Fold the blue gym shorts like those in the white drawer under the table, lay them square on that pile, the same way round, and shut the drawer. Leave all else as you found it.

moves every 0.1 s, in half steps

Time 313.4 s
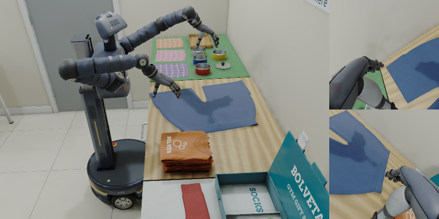C533 R489680553500600500600500505096t515488623i521606624m504606625r487607622l472604602e389627526 L551655645500600500400500495096t515512623i521394624m504394625r487393622l472396602e487638708

hold
B497500504
B488500514
B476499528
R494496504 L491494504 B464499542
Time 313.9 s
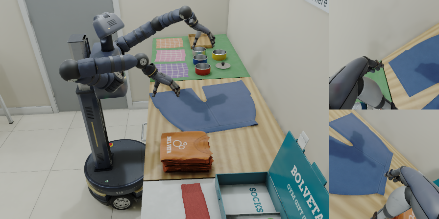C533 R488680558500600500599500511096t515488623i521606624m504606625r487607622l472604602e388627525 L544656654499600500401499489096t515512623i521394624m504394625r487393622l472396602e479638711

L490494506 B454498553
B446497563
R498500499 L497498501 B441496569
R500500500 B438496571
B437496572
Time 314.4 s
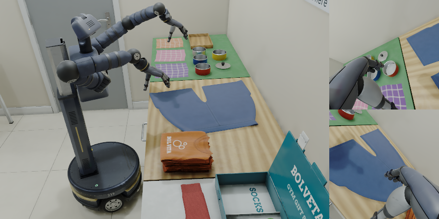C533 R475679578500600500593500536096t515488623i521606624m504606625r487607622l472604602e388627521 L505655685500600500407500464096t515512623i521394624m504394625r487393622l472396602e430638724

B438496571
B442496567
B449497559
R503502499 B457498548
B467498537
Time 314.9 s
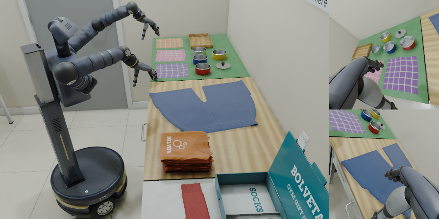C533 R459679592500600500583500556096t515488623i521606624m504606625r487607622l472604602e388627517 L464655703500600500417500444096t515512623i521394624m504394625r487393622l472396602e380638724

L505502498 B478499525
R503502499 B490499510
L507504499 B494499496
B489499485
B479500471
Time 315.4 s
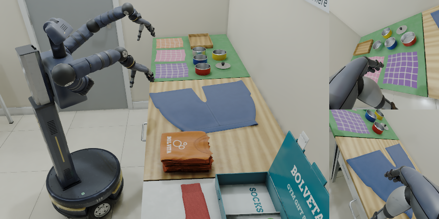C533 R454680589499600500583501556096t515488623i521606624m504606625r487607622l472604602e384627514 L459656700499600499417499444096t515512623i521394624m504394625r487393622l472396602e371638721

R492496494 L492494494 B469501456
R491496491 L491492491 B460501445
L497496492 B453502437
R498498499 B448503429
B445504423
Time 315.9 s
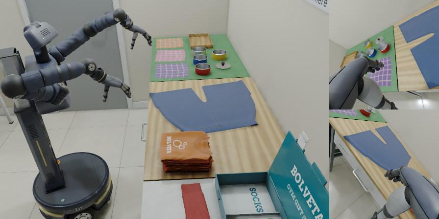C533 R423680550500600500593500537096t515488623i521606624m504606625r487607622l472604602e342627494 L452655657500600500407500463096t515512623i521394624m504394625r487393622l472396602e371638699

R496498498 B443504422
B443504423
B445504427
B449504432
B455503440
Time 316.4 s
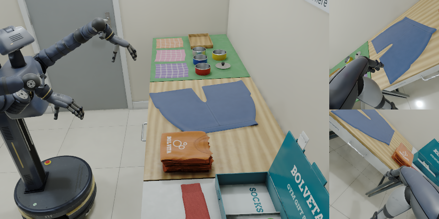C533 R373680514500600500600500510096t515488623i521606624m504606625r487607622l472604602e280628482 L431655608500600500400500490096t515512623i521394624m504394625r487393622l472396602e365637670

R503500504 B462503450
L504502505 B470502462
L504502505 B480501475
R504500505 B490501489
R509500505 L506504505
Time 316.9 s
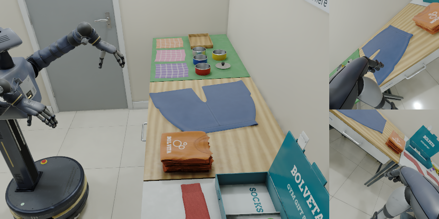C533 R352679504500600500600500499096t515488623i521606624m504606625r487607622l472604602e250628482 L419655592500600500400500501096t515512623i521394624m504394625r487393622l472396602e360637658

hold
hold
L498498499
R496500500
hold
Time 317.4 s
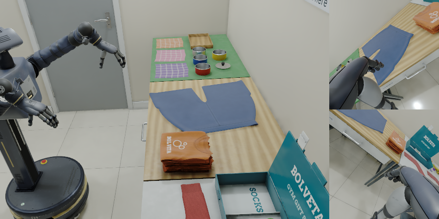C533 R352680504500600500600500499096t515488623i521606624m504606625r487607622l472604602e251627482 L420655592500600500400500501096t515512623i521394624m504394625r487393622l472396602e360638659

hold
hold
hold
B500500500
Rt507504501i500503499m500501500
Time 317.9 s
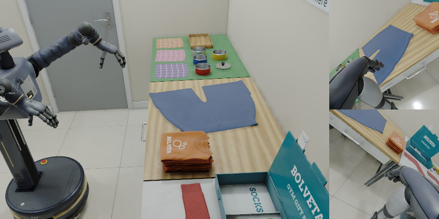C533 R353680504500600500600500499096t515488623i521606624m504606625r487607622l472604602e251627482 L420655592500600500400500501096t515512623i521394624m504394625r487393622l472396602e360638659

Rt537527501i501509496m500509499r500504499
Rt557557487i503525486m500522495r499513495l497504497
Rt549581466i505530479m500538483r497528485l494509493
Rt509586453i504527478m500534480r496530480l490516486
Rt485559465i503515485m501521484l491516485
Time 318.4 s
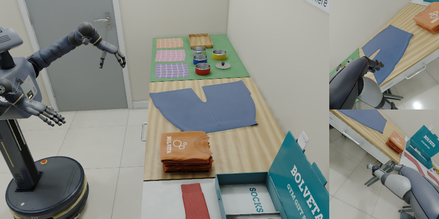C533 R353680504500600500600500499042t576585584i526637604m504648607r484638604l464615594e251627482 L420655592500600500400500501096t515512623i521394624m504394625r487393622l472396602e360638659

Rt479529484i501505495m501508492r498509492l495507493
Rt489508497i500499500m500502498l498503497
Ri499482510m500489508r500496504l499502497
Rt502498501i498460510m500464517r502476513l501491505
Rt503497503i498450500m500444510r503453513l504471510
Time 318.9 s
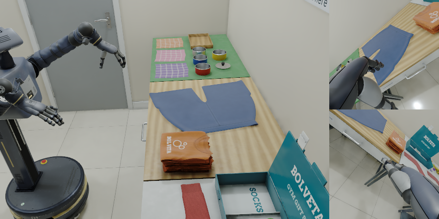C533 R353680504500600500600500499001t561600577i524607615m504626618r484626611l462613595e251627482 L420655592500600500400500501096t515512623i521394624m504394625r487393622l472396602e360638659

Rt504496502i498464491m500451497r503451502l506456503
Rt504497501m500471492r502465494l505465495
Rt503497501
Rt501499501m500496499r500493497
Rr500496498l501497498
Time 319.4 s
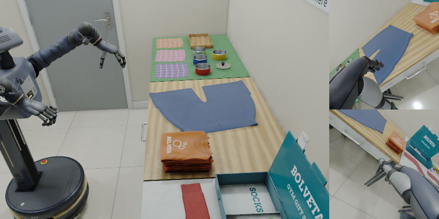C533 R353680504500600500600500499000t565596580i523581605m505585612r487580607l468571593e251627482 L420655592500600500400500501096t515512623i521394624m504394625r487393622l472396602e360638659

Rt500499500r500498498e503516486
Rt499500500e509544464
Re515562454
Re522566453
Re526568455
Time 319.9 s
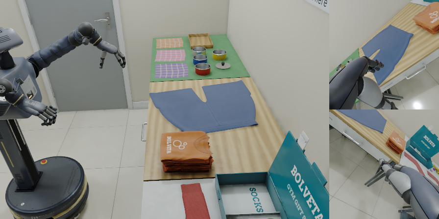C533 R353680504500600500600500499000t564596580i523581605m505585611r487578606l469569592e254639473 L420655592500600500400500501096t515512623i521394624m504394625r487393622l472396602e360638659

Re530568459
Re533564465
R504504505e535554471
R517516515499500497500e535532480
R532528530499500493500e544518484
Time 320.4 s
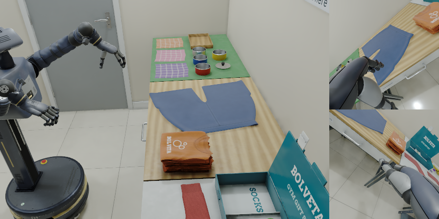C533 R355682506502600500600498499000t564596580i523581605m505585611r487578606l469569592e263654465 L420655592500600500400500501096t515512623i521394624m504394625r487393622l472396602e360638659

R545540543500500491500
R555546551500500491500
R557550552499500488500
R557550552500500487500
R555546551499500488500
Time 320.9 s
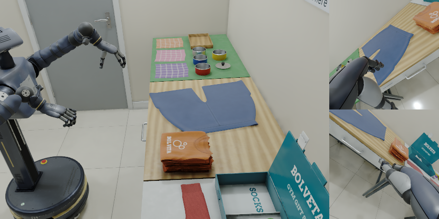C533 R370695520512599500599488499000t564596580i523581605m505585611r487578606l469569592e288671460 L420655592500600500400500501096t515512623i521394624m504394625r487393622l472396602e360637659

R553544550499500488500
R553546550499500488500e581582526
R550546551499498488500e567566532
R551544549499498488500e560564536
R550544546499500488500
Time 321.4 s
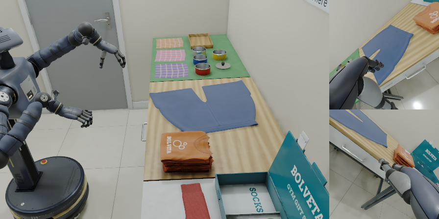C533 R385707533522598500598478500000t564596580i523581605m505585611r487578606l469569592e312696467 L420655592500600500400500501096t515512623i521394624m504394625r487393622l472396602e360637659

R550544546499500488500
R550544546499500488500
R548544547500500487500
R547542544500500487500
R545542543501500485500
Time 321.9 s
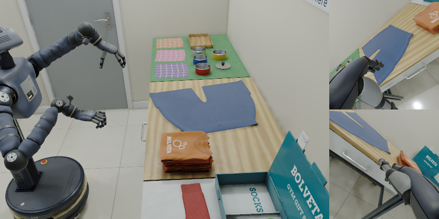C533 R400719545533595500595467500000t564596580i523581605m505585611r487578606l469569592e323710479 L420655592500600500400500501096t515512623i521394624m504394625r487393622l472396602e360638659

R545542543501500480500
R543542542500500473500
R542540542500500469500
R542542542499500466500
R543542540499500466500
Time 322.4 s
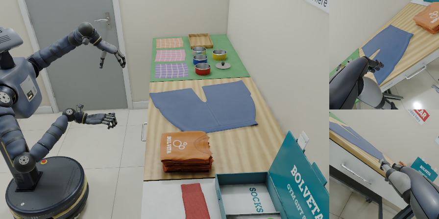C533 R413730557556583500583444500000t564596580i523581605m505585611r487578606l469569592e324723489 L420655592500600500400500501096t515512623i521394624m504394625r487393622l472396602e360638658

R541540539499500466500e491544540
R541540539501500467500e491542543
R539540538501500467500e491544549
R539540538499500466500e492544554
R539538538499500466500e495540558
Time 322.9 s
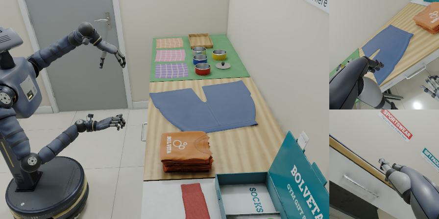C533 R425741568579562500562421500000t564596580i523581605m505584611r487578606l469569592e322736502 L420655592500600500400500501096t515512623i521394624m504394625r487393622l472396602e360638659

R540538536499500466500e500534561
R538538535499500466500e509524561
R533536533499500470500
R525524526500500478500
R517514515501500485500
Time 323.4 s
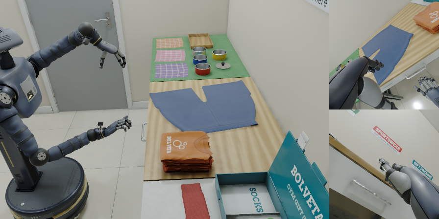C533 R434749576592540500540408500000t564596580i523581605m505584611r487578606l469569592e324741518 L420655592500600500400500501096t515512623i521394624m504394625r487393622l472396602e360637659

R508504506500500491500
hold
hold
hold
hold
R509502500500496500500
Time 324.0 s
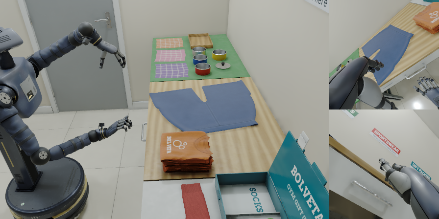C533 R435749577593537500537407500000t564596580i523581605m505584611r487578606l469569592e326741519 L420655592500600500400500501096t515512623i521394624m504394625r487393622l472396602e360637659

R521506502500492500500
R533508501500488500500
R539508502500484500500
R545508500500482500500
R544510502501482503500
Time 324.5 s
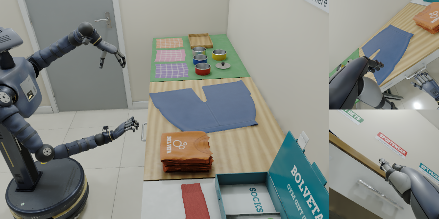C533 R445752577592537512537407505000t564596580i523581605m505584611r487578606l469569592e332737519 L420655592500600500400500501096t515512623i521394624m504394625r487393622l472396602e360637659

R544510502501482503500
R541510503500484500500
R533506501500488500500
R521504502500490500500
R511502501
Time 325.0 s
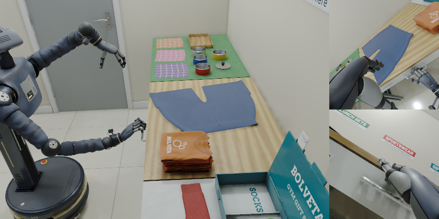C533 R454754578590537524536407510000t564596580i523581605m505584611r487578606l469569592e341730522 L420655592500600500400500501096t515512623i521394624m504394625r487393622l472396602e360637659

R503500499
hold
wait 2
R500504500
R500510500
R500510500
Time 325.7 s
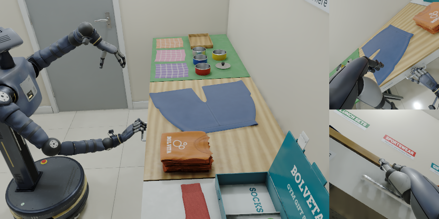C533 R454755578590537524536407509000t564596580i523581605m505584611r487578606l469569592e342730523 L420655592500600500400500501096t515512623i521394624m504394625r487393622l472396602e360637659

R500510500
R499510502
R499510502
R500512500
R500512500
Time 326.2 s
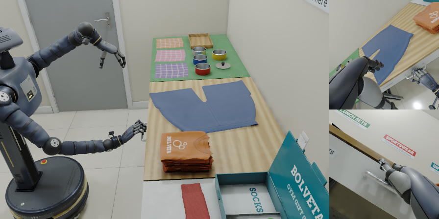C533 R454758578590537524536407509000t564596580i523581605m505584611r487578606l469570592e342730524 L420655592500600500400500501096t515512623i521394624m504394625r487393622l472396602e360637659

R498512499
R498514499l499498499
R500518500
R500520500l499496499
R500500500500500500500l500495499
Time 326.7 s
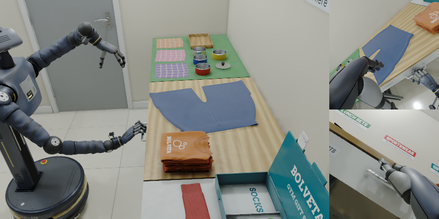C533 R454759579590537523535407511000t564596580i523581605m505584611r487578606l468573591e342730526 L419655592500600500400500501096t515512623i521394624m504394625r487393622l472396602e360637659

R500498500501500503500i500499500
Rl501494499
hold
Rl500495500
hold
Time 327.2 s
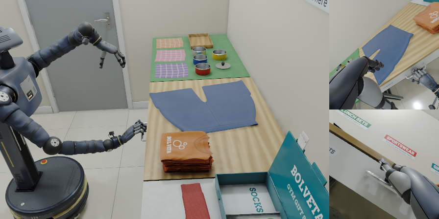C533 R454758579590537523536407511000t564596580i523580605m505584611r487578606l468569591e342730525 L420655592500600500400500501096t515512623i521394624m504394625r487393622l472396602e360638659

R499508497502498501500
R503508495504490502500
R508510493505482503500
R508514493504484502500l501497499
R504514497
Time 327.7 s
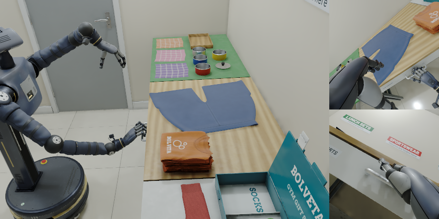C533 R455760578586538533536408513000t564596580i523580605m505584611r487578606l468566591e345727524 L420655592500600500400500501096t515512623i521394624m504394625r487393622l472396602e360638659

R499510502
R497508501l500501500
R498510499l500503501
R500512500i500499499
R498512504
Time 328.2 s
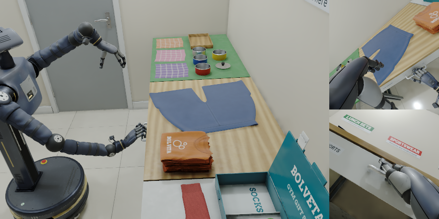C533 R455763578586538533536407512000t564596580i523581605m505584611r487578606l469568591e346727527 L420655592500600500400500501096t515512623i521394624m504394625r487393622l472396602e360637659

R495512506502500501500e511492510
R496514503i501498499e519480512
R499512497498500499500l499500500e519480512
R497510496e510490507
R497508496l500498500
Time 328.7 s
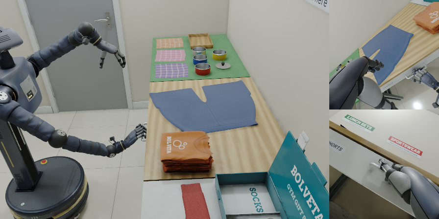C533 R456764578586538533536408513000t564596580i523581605m505584611r487578606l468570591e349723530 L420655592500600500400500501096t515512623i521394624m504394625r487393622l472396602e360637659

hold
Ri500498499
Rl500497499
R492506498
R487506498i500498500
R483508498
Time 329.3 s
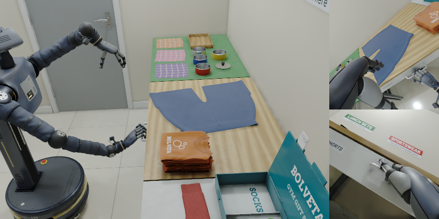C533 R455764578586539533536408514000t564596580i523581605m505584611r487578606l468569591e349723528 L420655593500600500400500501096t515512623i521394624m504394625r487393622l472396602e360637659

R474508498i500497500
R467506499l500497500
R461506498
R454508499
R447508498
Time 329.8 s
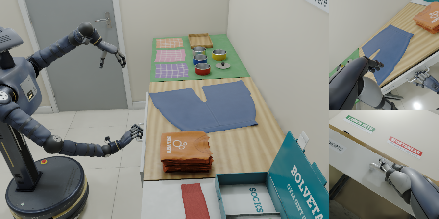C533 R447764578586539533537408514000t564596580i523581605m505584611r487578606l468568591e346724520 L420655592500600500400500501096t515512623i521394624m504394625r487393622l472396602e360637659

R440508498
R436508498
R431508498
R431508498i500497499
R433508499
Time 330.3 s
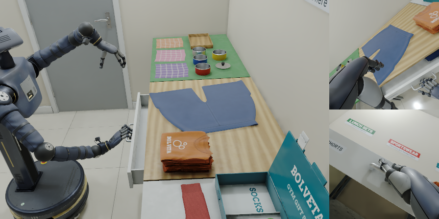C533 R432764578586539533537408514000t564596580i523580605m505584611r487578606l468568591e339726509 L420655592500600500400500501096t515512623i521394624m504394625r487393622l472396602e360637659

R433508499
R431508498e473508473
R430508500
R432508501
R432508501l501498500
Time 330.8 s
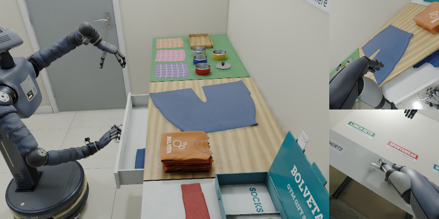C533 R417764578586539533537408513000t564596580i523580605m505584611r487578606l468568591e332727501 L420655592500600500400500501096t515512623i521394624m504394625r487393622l472396602e360637659

R432508501i500498498
R432508501
R430508500i501498499
R432508501
R438508502e478508491
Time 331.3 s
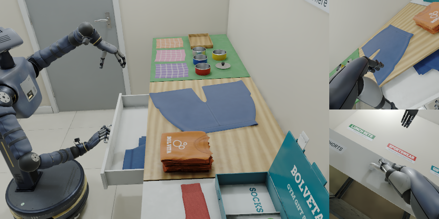C533 R401764578586539533537408513000t564596580i523580604m505584611r487578606l468569591e325728495 L420655592500600500400500501096t515512623i521394624m504394625r487393622l472396602e360637659

R445508501e483506494
R453508503
R461508502
R472508501
hold
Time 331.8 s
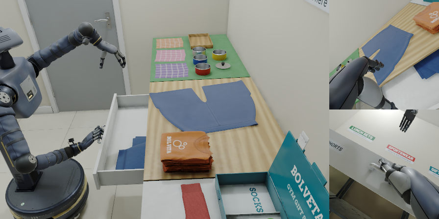C533 R394764578586539533536408513000t564596580i523580604m505584611r487578606l468569591e322728493 L420655592500600500400500501096t515512623i521394624m504394625r487393622l472396602e360637659

hold
Ri500498500
hold
R485508503l501497499
R480508503
R479508502
R479508502
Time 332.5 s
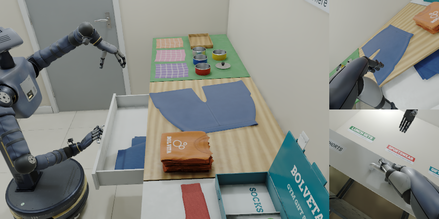C533 R392764578586539533536408513000t564596580i523580605m505584611r487578606l468568591e321728492 L420655592500600500400500501096t515512623i521394624m504394625r487393622l472396602e360637659

R479508502
R479508502
R477508502
R476508503
R478508504
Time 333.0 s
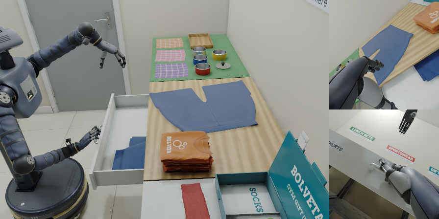C533 R389764578586539533537408513000t564596580i523580605m505584611r487578606l468568591e319729492 L420655592500600500400500501096t515512623i521394624m504394625r487393622l472396602e360637659

R479508502
R479508502
R479508502l500498500
R478508504
R478508504
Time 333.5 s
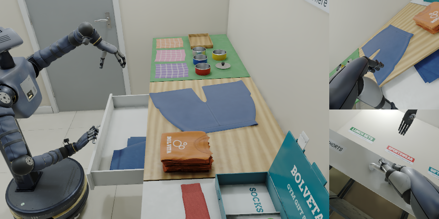C533 R386764578586539533537408513000t564596580i523580605m505584611r487578606l468569591e318729491 L420655592500600500400500501096t515512623i521394624m504394625r487393622l472396602e360637659

R479508502i501498499
R479508502
R479508502
R477508502l501497500
R477508502
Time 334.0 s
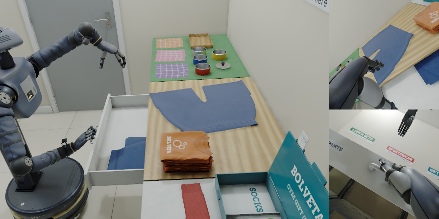C533 R383764578586539533537408513000t564596580i523581605m505584611r487578606l468569591e317729490 L420655592500600500400500501096t515512623i521394624m504394625r487393622l472396602e360637659

R479506502
R479506502l501497500
R479508502
R478508504
R478508504
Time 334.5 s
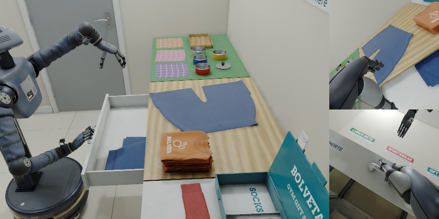C533 R380764578586539533537408513000t564596580i523580605m505584611r487578606l468569591e315730490 L420655592500600500400500501096t515512623i521394624m504394625r487393622l472396602e360637659

R478508504
R479508502
R479508502
R478508504
R478508504l501496499e499506506
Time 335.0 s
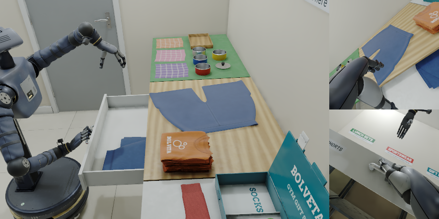C533 R377764578586539533537408513000t564596580i523581605m505584611r487578606l468569591e314730489 L420655592500600500400500501096t515512623i521394624m504394625r487393622l472396602e360637659

R478508504
R480508503
R478508504
R478508504
R478508504
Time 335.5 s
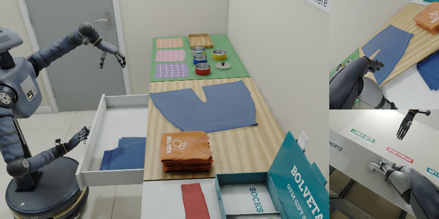C533 R374764578586539533537408513000t564596580i523580605m505584611r487578606l468569591e313730489 L420655592500600500400500501096t515512623i521394624m504394625r487393622l472396602e360637659

R478508504i500498500
R478508504
R478508504l501497500
R478508504
R478508504
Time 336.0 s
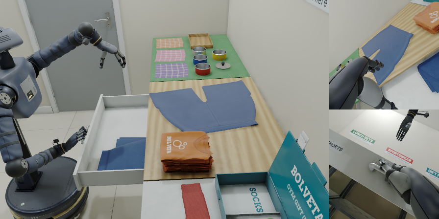C533 R370764578586539533536408513000t564596580i523580605m505584611r487578606l468569591e312730489 L420655592500600500400500501096t515512623i521394624m504394625r487393622l472396602e360637659

R479508502
R480508503
R480508503
R478508504
R478508504i501498499
